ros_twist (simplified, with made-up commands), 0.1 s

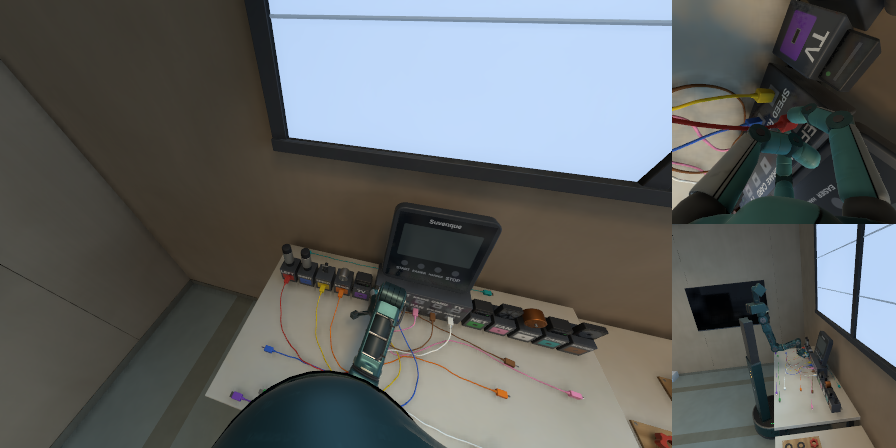R 451 -231 94, 61 -30 -73, 63 -38 68, 25, tips 0 30 106, 12 7 148, -17 10 149. Base. Head -8 45. Camera 108 -10 848, 70 -10 -71, -14 -99 0

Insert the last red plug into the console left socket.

twist: {linear: {x: 0.000, y: 0.000, z: 0.000}, angular: {x: 0.00, y: 0.00, z: 0.00}}
gripper: {position: 0.041}
thumb: {thumb_x: 0.000, thumb_y: 0.000, thumb_z: 0.000}
index: {index_x: 0.000, index_y: 0.000, index_z: 0.000}
middle: {middle_x: -0.004, middle_y: 0.002, middle_z: -0.016}
cmd_vel: {linear: {x: 0.000, y: 0.000}, angular: {z: 0.00}}
head: {pan: 0.00, tilt: 0.00}
